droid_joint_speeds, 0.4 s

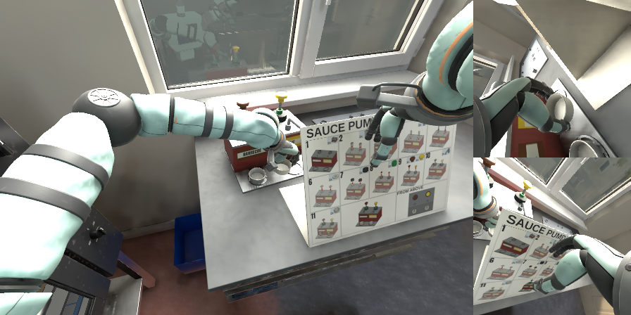R joints 130 72 -89 122 116 -101 121, 482 -153 272, 0 1 -100, 98 -22 0, 60, tips 13 3 105, 20 76 105, 5 76 105. L joints 109 38 -99 83 95 -40 26, 611 -13 75, 16 11 -98, -54 84 1, 47, tips 13 -7 105, 20 -66 105, 6 -67 106. Torso joints 186. Base. Head 13 31. Camera 187 20 489, 71 19 -68, 22 -97 -5

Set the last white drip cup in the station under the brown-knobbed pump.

[0.00, -0.01, 0.00, -0.01, 0.00, 0.00, 0.00, 0.25, 0.000, 0.000, 0.000, 0.000, 0.000, 0.000, 0.000, 0.000, 0.000, -0.23, -0.45, 0.18, -0.80, 0.33, -0.07, -0.60, 0.60, -0.005, 0.000, 0.000, 0.000, 0.000, 0.000, 0.000, 0.000, 0.000, 0.000, 0.000, 0.000, 0.000, 0.00, 0.00]
